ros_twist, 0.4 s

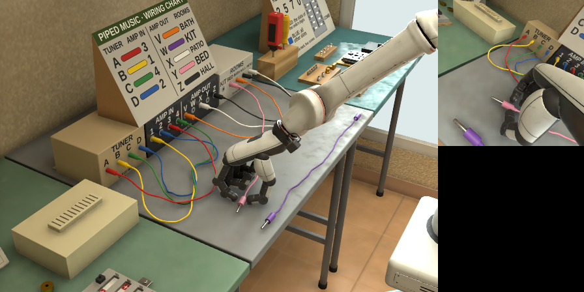R 537 214 -2, -3 17 -98, 97 24 1, 7, tips 24 46 154, 25 88 157, 9 62 105, -14 57 94, -30 56 85. Base. Camera 29 1136 800, 45 -72 -52, -85 -53 0

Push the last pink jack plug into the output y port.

twist: {linear: {x: 0.000, y: 0.000, z: 0.000}, angular: {x: 0.00, y: 0.00, z: 0.00}}
gripper: {position: 0.000}
thumb: {thumb_x: 0.001, thumb_y: 0.017, thumb_z: 0.000}
index: {index_x: 0.004, index_y: -0.020, index_z: 0.001}
middle: {middle_x: 0.000, middle_y: 0.000, middle_z: 0.000}
ring: {ring_x: 0.000, ring_y: 0.000, ring_z: 0.000}
little: {little_x: 0.000, little_y: 0.000, little_z: 0.000}
cmd_vel: {linear: {x: 0.000, y: 0.000}, angular: {z: 0.000}}
